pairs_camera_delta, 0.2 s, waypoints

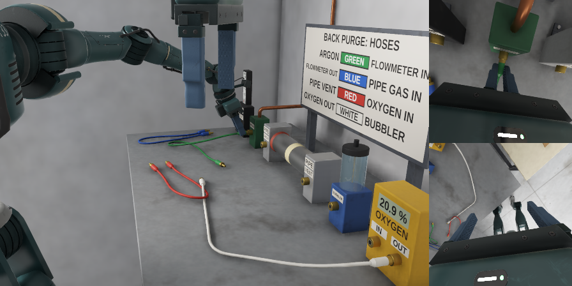R -2 -67 488, 0 95 31, -30 29 -91, 110. L 88 -41 1362, 39 84 36, 24 29 -93, 13. Base. Camera 1288, 0 -95 -31

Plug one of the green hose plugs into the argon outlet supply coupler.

R: position x=+0 y=+0 z=+0 | L: position x=+2 y=-2 z=-1 rotation rx=+0.1 ry=+0.1 rz=-0.6 grip=+15 | base forward=+0 left=+0 turn_left=+0.0
